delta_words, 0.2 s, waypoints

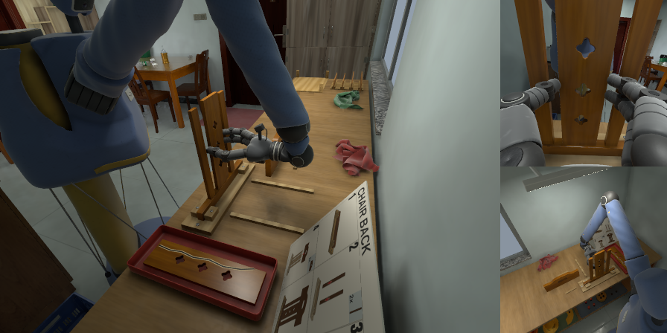R -119 370 707, -93 0 36, 36 0 93, 80, tips 0 -52 176, 15 50 178, -15 50 178. Base. Camera 587, -3 55 83, 100 6 0

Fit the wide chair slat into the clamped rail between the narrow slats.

R down 5 tipright 1 close 15t500528495i500478497m500478497 B500500500
